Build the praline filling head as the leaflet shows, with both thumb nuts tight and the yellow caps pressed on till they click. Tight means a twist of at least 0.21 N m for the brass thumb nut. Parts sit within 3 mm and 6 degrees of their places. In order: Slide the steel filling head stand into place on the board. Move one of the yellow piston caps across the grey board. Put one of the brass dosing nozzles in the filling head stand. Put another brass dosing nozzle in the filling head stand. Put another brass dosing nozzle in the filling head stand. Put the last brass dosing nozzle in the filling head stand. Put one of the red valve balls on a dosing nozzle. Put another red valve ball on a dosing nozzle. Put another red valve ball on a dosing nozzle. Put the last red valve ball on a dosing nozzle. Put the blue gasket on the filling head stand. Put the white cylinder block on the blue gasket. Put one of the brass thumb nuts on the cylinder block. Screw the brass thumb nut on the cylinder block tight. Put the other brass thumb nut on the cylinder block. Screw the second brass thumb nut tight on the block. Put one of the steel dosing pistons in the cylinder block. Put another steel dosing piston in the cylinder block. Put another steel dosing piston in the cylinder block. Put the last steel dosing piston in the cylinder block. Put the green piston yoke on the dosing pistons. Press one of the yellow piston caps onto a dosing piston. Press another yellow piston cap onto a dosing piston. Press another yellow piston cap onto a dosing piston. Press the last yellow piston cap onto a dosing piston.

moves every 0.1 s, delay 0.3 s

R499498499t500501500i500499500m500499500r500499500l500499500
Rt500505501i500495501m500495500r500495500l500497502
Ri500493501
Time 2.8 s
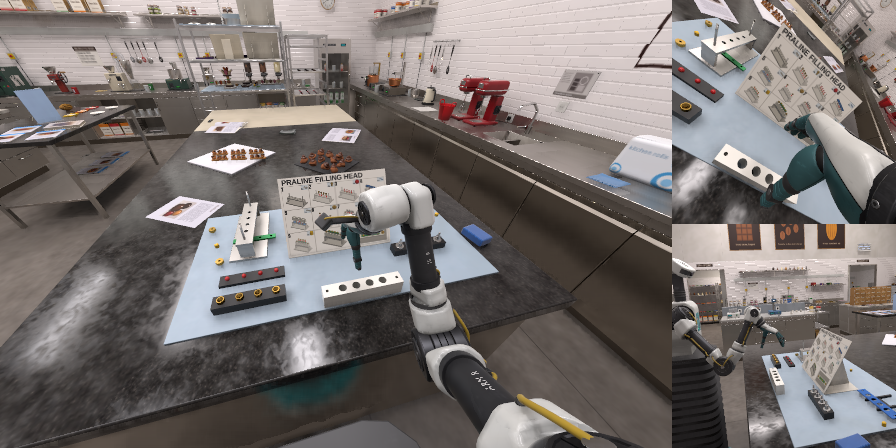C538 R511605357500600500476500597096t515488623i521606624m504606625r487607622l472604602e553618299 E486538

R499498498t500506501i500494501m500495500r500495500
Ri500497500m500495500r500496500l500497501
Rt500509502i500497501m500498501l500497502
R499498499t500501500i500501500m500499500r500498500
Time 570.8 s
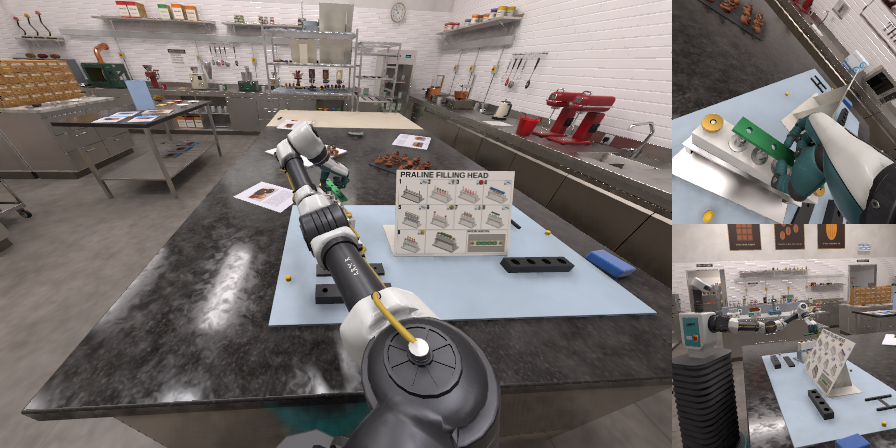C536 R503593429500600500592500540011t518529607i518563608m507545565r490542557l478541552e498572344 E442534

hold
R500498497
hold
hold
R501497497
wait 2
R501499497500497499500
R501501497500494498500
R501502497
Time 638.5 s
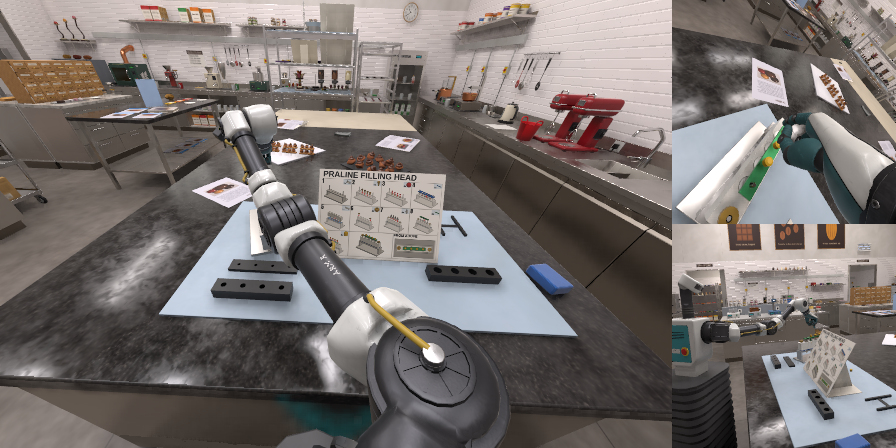C536 R439581426500600500453500588000t533578595i529610622m506540564r490537559l478537555e480564337 E442534

B497500501
B492500503
B486499506
B481499508
B476498510
B471498512
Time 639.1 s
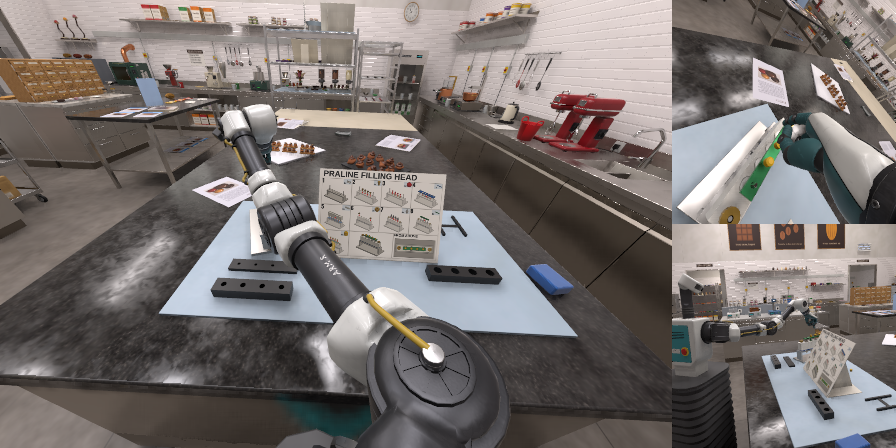C536 R439581426500600500453500588000t533578595i529610622m506540564r490537559l478537555e481564337 E442534

R501498497 B466497514
B461497516
B456497518
B452497519
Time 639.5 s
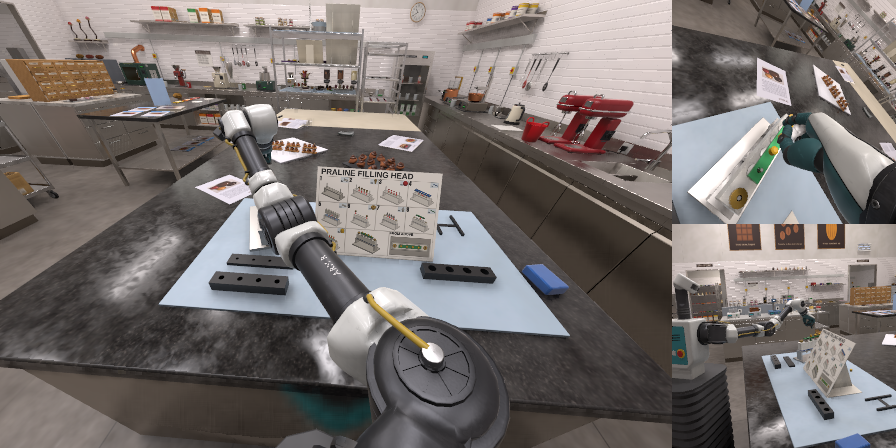C536 R439581426500600500453500588000t533578595i529610622m506540564r490537559l478537555e482565336 E442534

B448496521
B444495523
B440495525
B437495526
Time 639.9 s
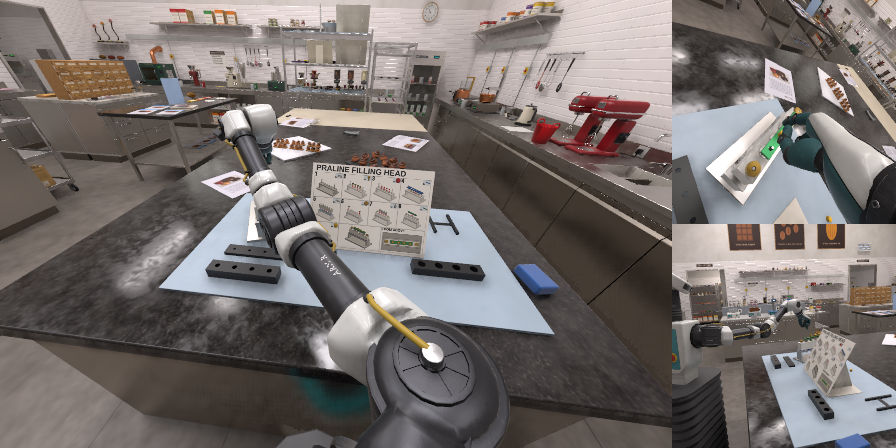C536 R439581426500600500453500588000t533578595i529610622m506540564r490537559l478537555e481565337 E442534

B434495527
B431495528
B428494529
B427494530
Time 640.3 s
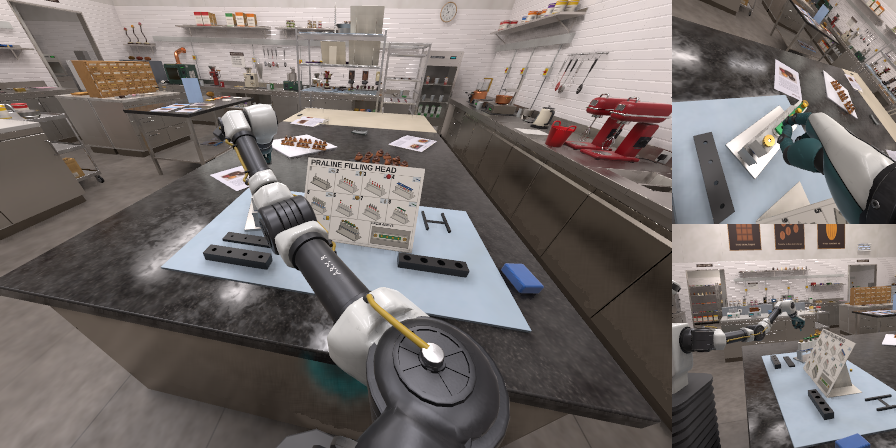C536 R439581426500600500453500588000t533578595i529610622m506540564r490537559l478537555e482564335 E442534

B424493531
B423493532
B423493532
B421493532
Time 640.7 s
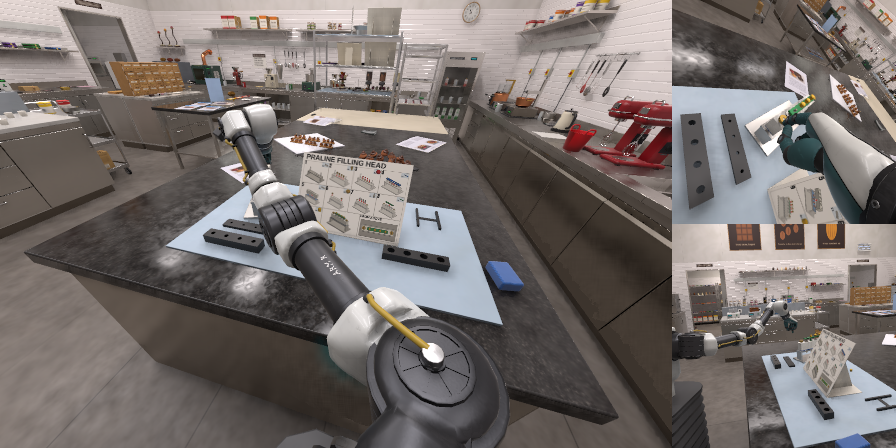C536 R439581426500600500453500588000t533578595i529610622m506540564r490537559l478537555e481564338 E442534

B420493532
B421493533
B422494532
B421493532
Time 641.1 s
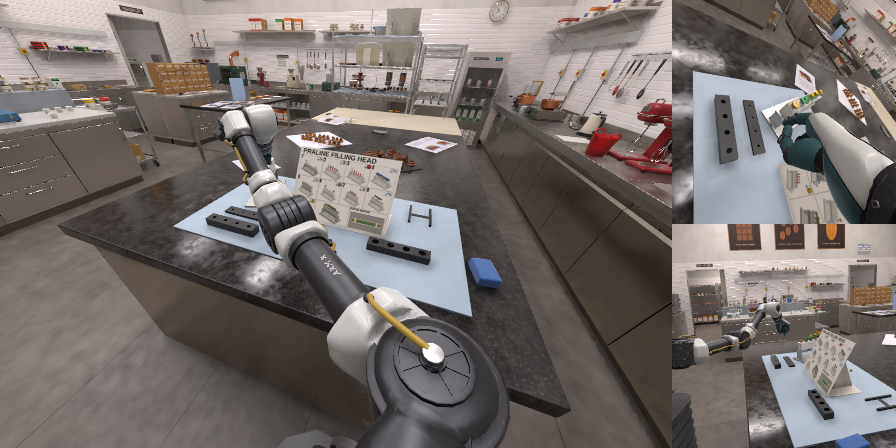C536 R439581426500600500453500588000t533578595i529610622m506540564r490537559l478537555e483564335 E442534

B423493531
B424493532
B427494530
B428494529
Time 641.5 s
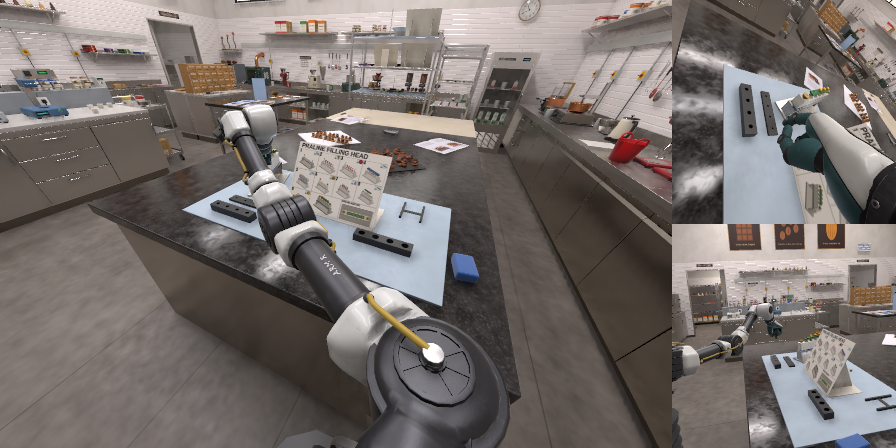C536 R439581426500600500453500588000t533578595i529610622m506540564r490537559l478537555e483564335 E442534

B431495528
B433495528
B436495527
B440495525
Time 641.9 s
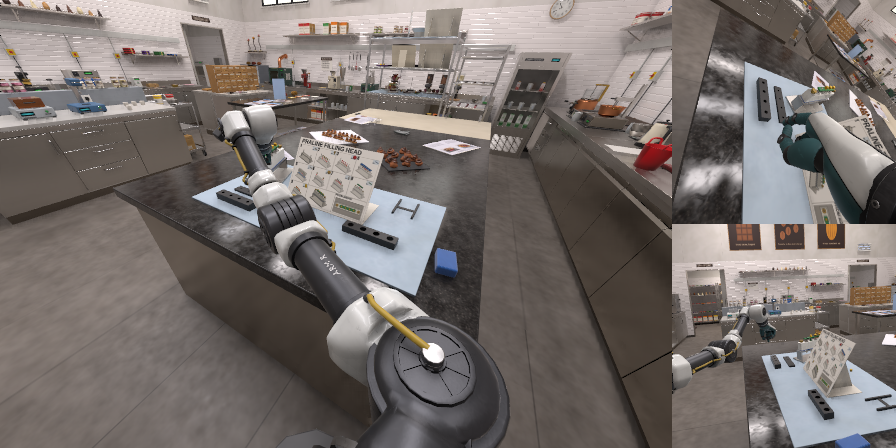C536 R439581426500600500453500588000t533578595i529610622m506540564r490537559l478537555e482564336 E442534

B443495523
B447496521
B451496520
B456497518
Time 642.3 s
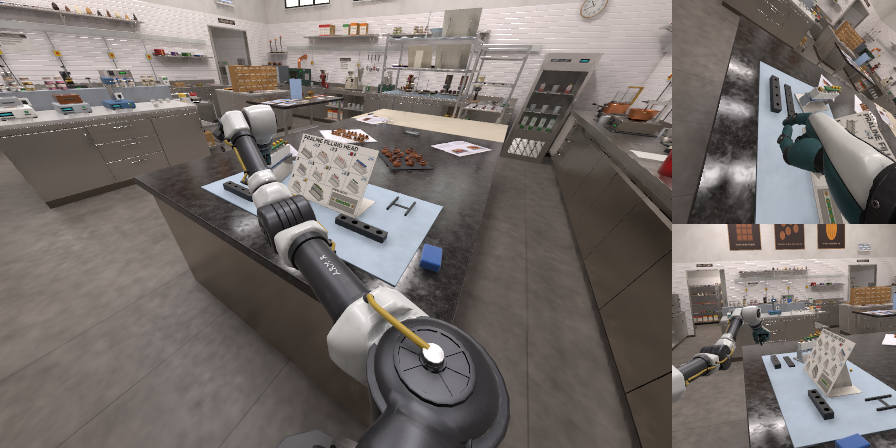C536 R439581426500600500453500588000t533578595i529610622m506540564r490537559l478537555e481564336 E442534

B460497516
B465498514
B470498513
B476498510
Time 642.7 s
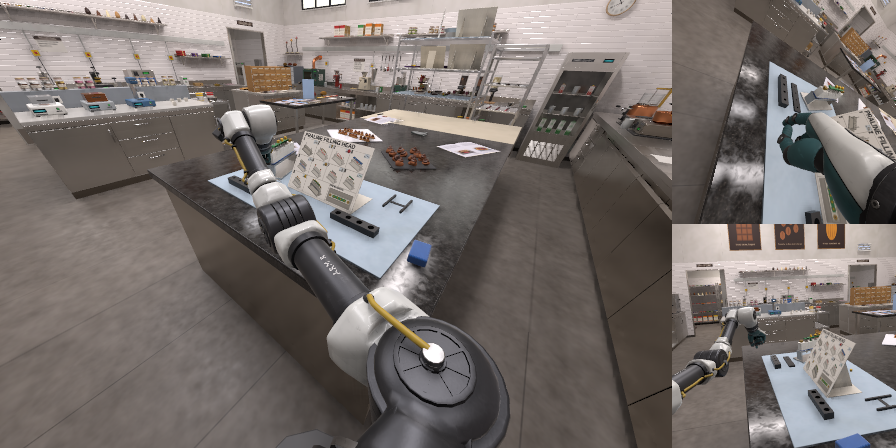C536 R439581426499600500453500588000t533578595i529610622m506540564r490537559l478537555e480564337 E442534

B481498508
B485499506
B491500504
B496500502
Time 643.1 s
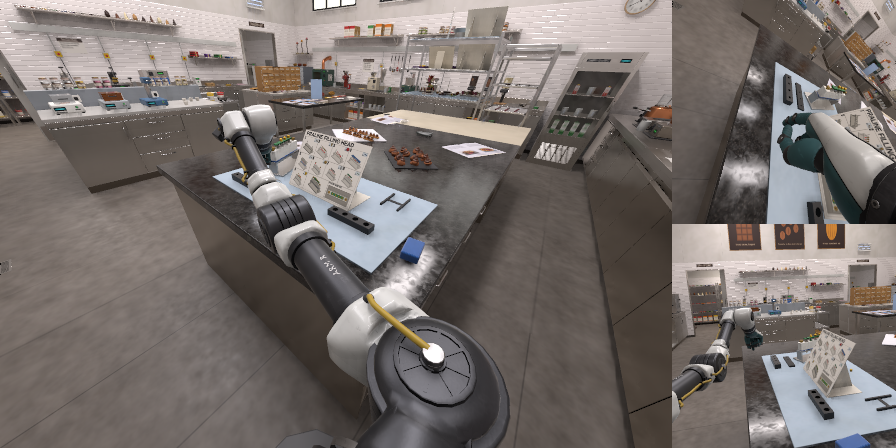C536 R439581426500600500453500588000t533578595i529610622m506540564r490537559l478537555e479564338 E442534

B496498502
B491496504
B484492508
B477489511
